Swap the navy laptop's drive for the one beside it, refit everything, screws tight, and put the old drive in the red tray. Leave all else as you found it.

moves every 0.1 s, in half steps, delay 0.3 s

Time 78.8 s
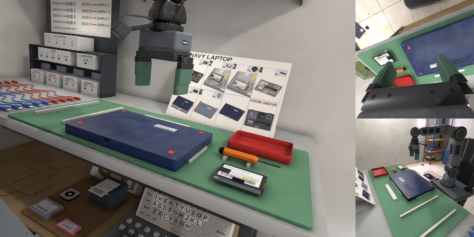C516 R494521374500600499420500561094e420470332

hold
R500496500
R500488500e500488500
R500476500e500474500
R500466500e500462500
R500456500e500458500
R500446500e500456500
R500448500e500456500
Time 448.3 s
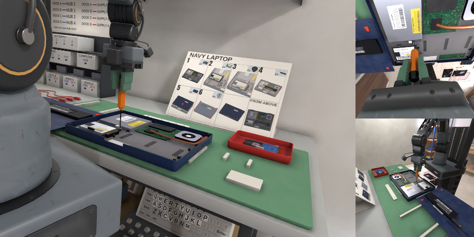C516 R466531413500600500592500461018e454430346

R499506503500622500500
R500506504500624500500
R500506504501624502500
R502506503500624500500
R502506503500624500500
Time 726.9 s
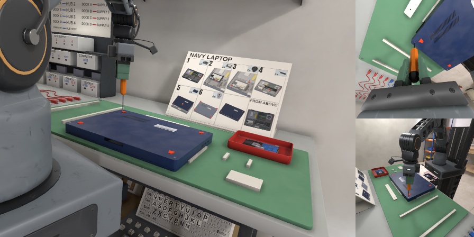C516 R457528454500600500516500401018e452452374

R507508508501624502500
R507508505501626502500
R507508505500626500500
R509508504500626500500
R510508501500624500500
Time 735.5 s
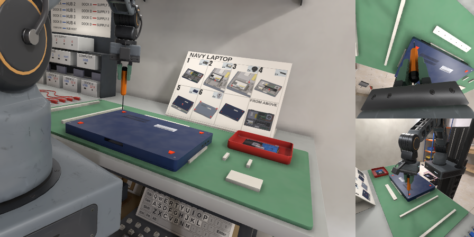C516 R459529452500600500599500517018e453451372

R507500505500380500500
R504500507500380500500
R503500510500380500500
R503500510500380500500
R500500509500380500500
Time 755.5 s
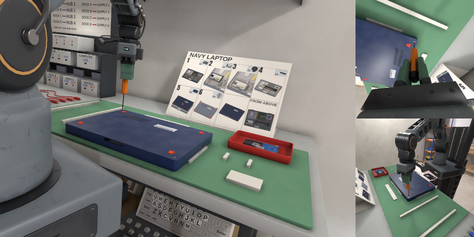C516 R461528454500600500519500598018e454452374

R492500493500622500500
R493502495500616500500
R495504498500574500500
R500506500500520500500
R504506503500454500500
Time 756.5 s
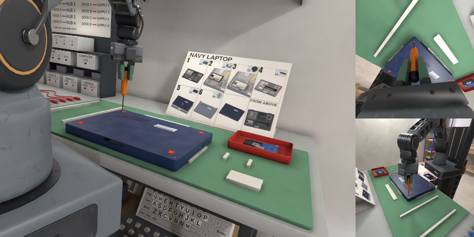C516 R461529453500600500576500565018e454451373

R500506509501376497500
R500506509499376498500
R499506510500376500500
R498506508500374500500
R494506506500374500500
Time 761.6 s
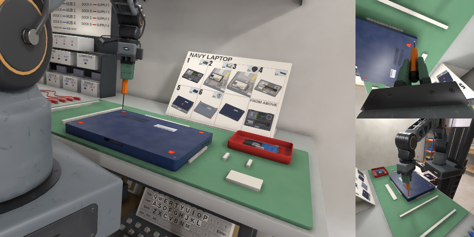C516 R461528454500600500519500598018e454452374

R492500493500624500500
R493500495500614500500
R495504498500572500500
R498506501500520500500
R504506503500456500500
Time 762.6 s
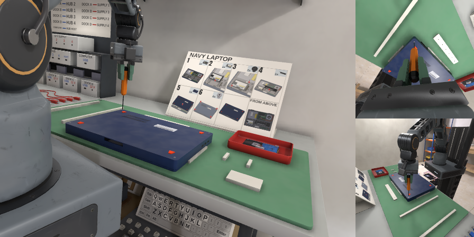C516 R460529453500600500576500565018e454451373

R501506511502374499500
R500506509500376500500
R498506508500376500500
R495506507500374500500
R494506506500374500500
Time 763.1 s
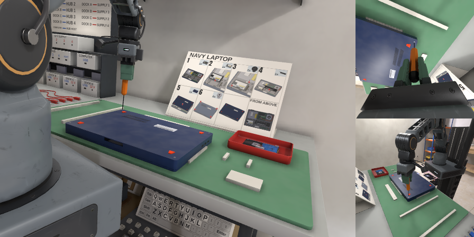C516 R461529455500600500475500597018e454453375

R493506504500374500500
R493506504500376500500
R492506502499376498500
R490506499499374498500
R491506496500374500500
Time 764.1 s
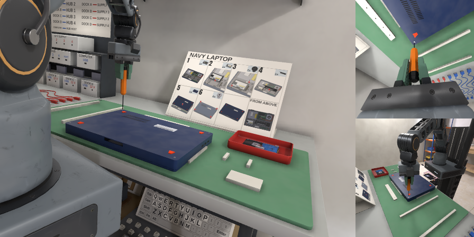C516 R457529456500600500440500420018e452454375

R501506490500376500500
R504506491500376500500
R507506492500374500500
R508506493499374498500
R509506495501384497500
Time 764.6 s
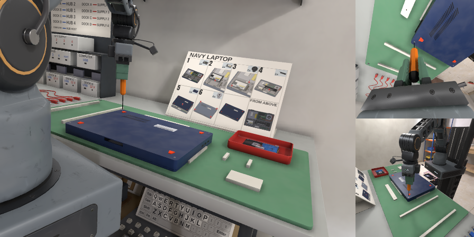C516 R457529453500600500546500411018e452452373

R505506497502426499500
R504506500500470500500
hold
hold
R502500499
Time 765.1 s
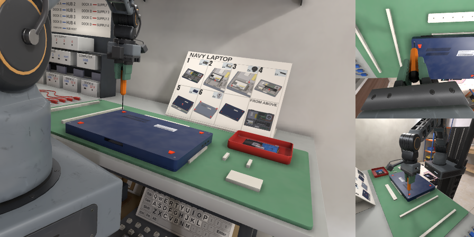C516 R458529452500600500595500469018e453451373

R500494500500508500500
R498494501500548500500
R495496503500594500500
R492498507500618500500
R494500510500622500500
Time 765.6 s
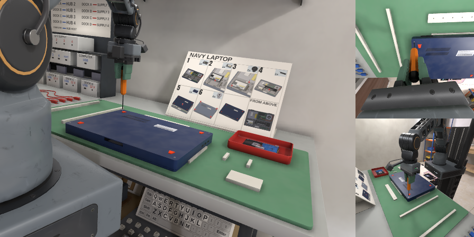C516 R458528452500600500593500464018e453451372

R498500508500622500500
R499500507500624500500
R500500509500624500500
R500500509500622500500
R505500509501622502500
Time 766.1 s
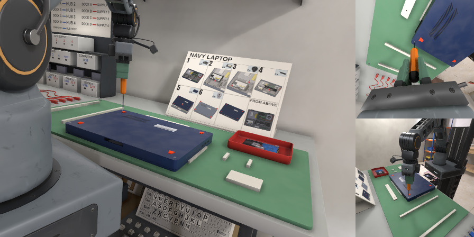C516 R457528454500600500502500400018e452452374

R507498508501624502500
R509500504498624501500
R509500504498622501500
R510500501500622500500
R511500499500624500500
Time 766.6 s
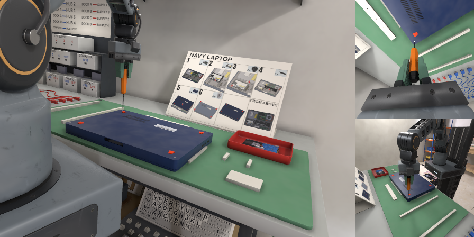C516 R458528456500600500411500455018e453454375

R510500497500624500500
R507500496500622500500
R506498494500622500500
R505498493500624500500
R504500491500624500500
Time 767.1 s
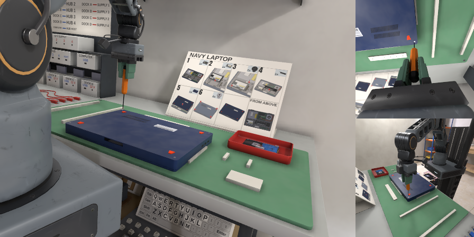C516 R461528456500600500420500560018e454454375

R501500490500622500500
R500500491500622500500
R498498492500624500500
R495500491500624500500
R493500492500622500500
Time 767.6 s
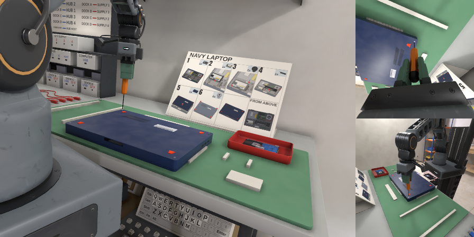C516 R461528454500600500519500598018e454452374

R492500493500622500500
R493500495500616500500
R495504498500574500500
R500506500500520500500
R504508503500456500500
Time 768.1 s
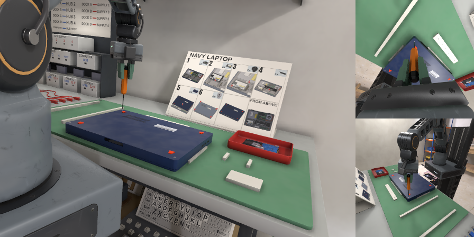C516 R460528452500600499596500527018e453451372

R508504502502406499500
R509506504502380499500
R508506507500376500500
R505506509500376500500
R503506510500376500500
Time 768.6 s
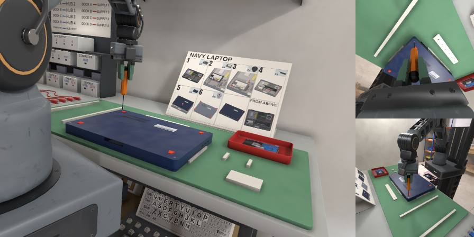C516 R461529453500600500576500565018e454451373

R500506509502374499500
R500506509500374500500
R498506508500376500500
R496506509500376500500
R494506506502374499500
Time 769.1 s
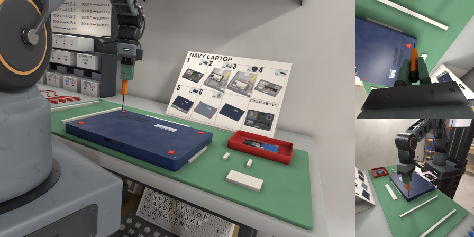C516 R461529455500600500474500597018e454453374

R493506504502374499500
R491506505499376498500
R490506503499376498500
R491506500500374500500
R493506495500374500500
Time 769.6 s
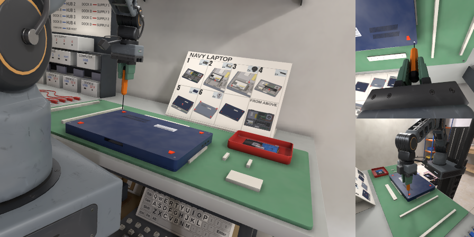C516 R460529457500600500402500519018e453455376

R493506495500376500500
R494506494500376500500
R496506493500374500500
R497506490500374500500
R500506491500376500500
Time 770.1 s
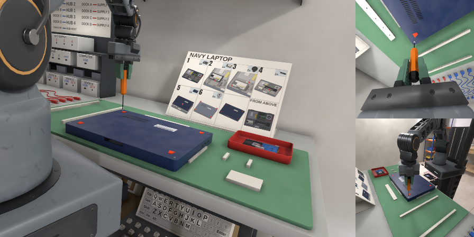C516 R457529456500600500440500420018e452454375

R501506490500376500500
R504506491500374500500
R507506492502374499500
R508506493499376498500
R509506495499384498500
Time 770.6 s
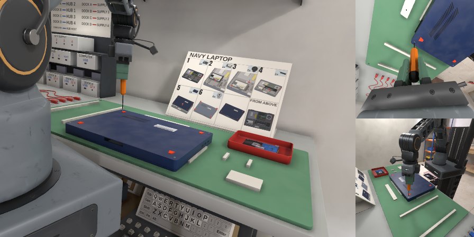C516 R457529453500600500546500411018e452452373

R505506497500424500500
R503506498500470500500
hold
hold
R500500500
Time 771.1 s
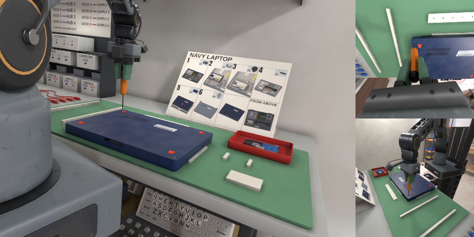C516 R458529452500600500595500469018e453451373

R500494500500508500500
R498494501500548500500
R495496503500594500500
R494500506500618500500
R493500508500622500500
R496500509500622500500
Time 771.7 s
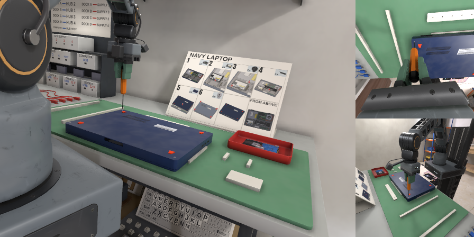C516 R458528452500600500585500448018e452451372

R499500510500624500500
R500500509500624500500
R502500508500622500500
R505498509501622502500
R508500507501624502500
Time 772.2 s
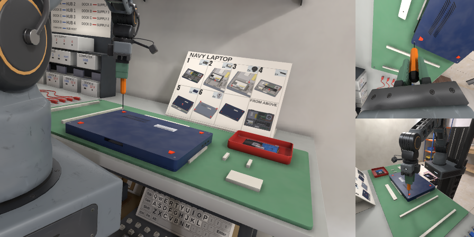C516 R457528455500600500491500400018e452453374

R509500504500624500500
R508500502500622500500
R508500502500622500500
R509500500501624502500
R510498497501624502500
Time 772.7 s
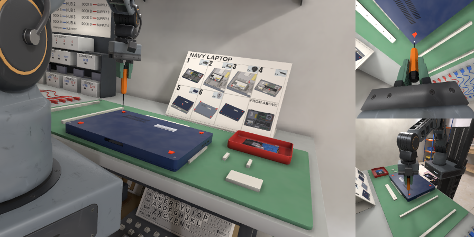C516 R458528457501600500406501465018e453454375

R509498495500622500500
R508500493498622501500
R505500493500624500500
R504500491500624500500
R501500490501622502500
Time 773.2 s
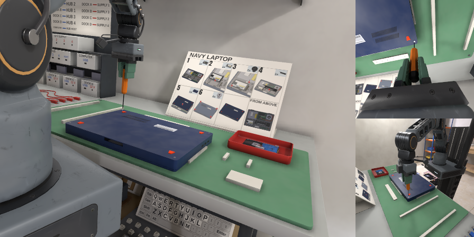C516 R461528456501600500427500569018e454454375

R500500491501622502500
R498498492500624500500
R495498491500624500500
R493500492500624500500
R493500495500624500500
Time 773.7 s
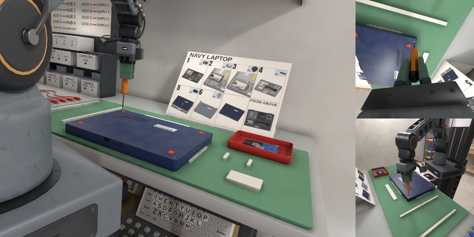C516 R461528454500600500530500595018e454452373

R492500498500614500500
R495504498500572500500
R499508498500520500500
R504506500500456500500
R508504502500406500500
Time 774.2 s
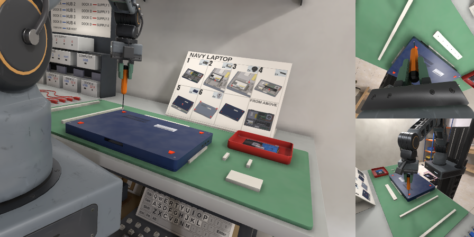C516 R459528452500600500598500520018e453451372

R507506505500382500500
R507506508500376500500
R505506509500374500500
R505506509500376500500
R502506508500376500500
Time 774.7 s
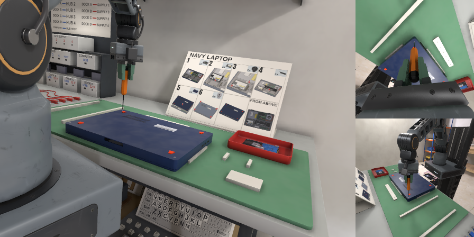C516 R461529453500600500568500573018e454452373

R500506509500376500500
R498506508499374498500
R495506507499374498500
R494506506500376500500
R493506504500376500500
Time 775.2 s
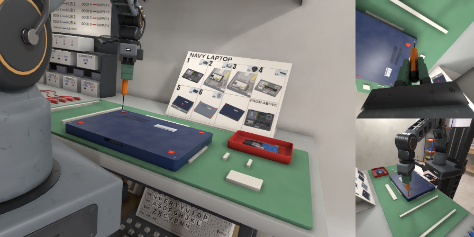C516 R461529455500600500464500593018e454454375

R492506502500376500500
R491506500499374498500
R491506500499374498500
R492506498500376500500
R493506495500376500500
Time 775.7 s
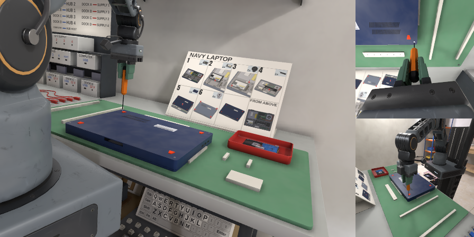C516 R459528457500600500400500508018e453455376

R494506494500376500500
R496506493500374500500
R498506492500374500500
R500506491500376500500
R501506490501376497500
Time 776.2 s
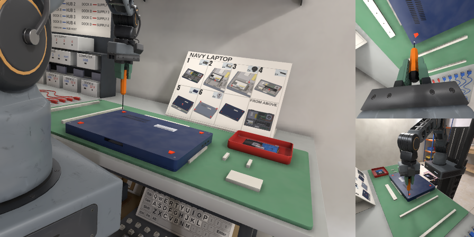C516 R457528456500600500449500414018e452453375

R504506491502376499500
R507506492500374500500
R508506493499374498500
R509506495499384498500
R505506497500426500500
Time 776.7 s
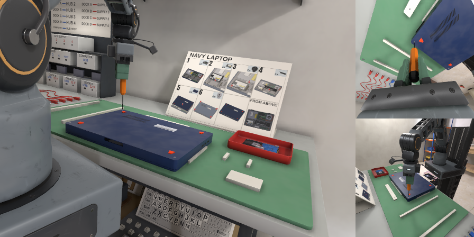C516 R457528453500600500556500417018e452451373

R504506500500470500500
hold
hold
R500500500
R500494500500508500500
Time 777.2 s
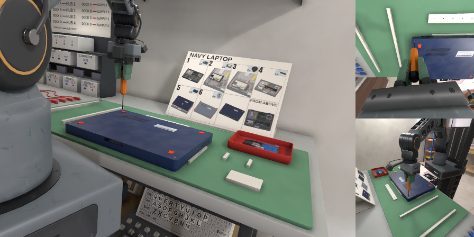C516 R458528452500600500595500470018e453451372

R497494502500550500500
R495496503500588500500
R497504504500568500500
R499508503500520500500
R503508498500456500500
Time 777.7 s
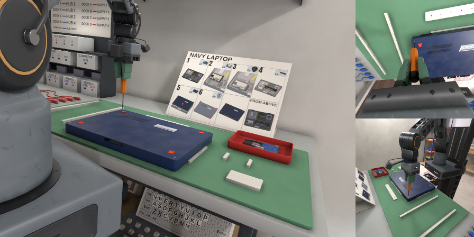C516 R458528453500600500580500441018e452451372

R507508496500412500500
R505506497500430500500
R502504499500470500500
R500500500
R500498500
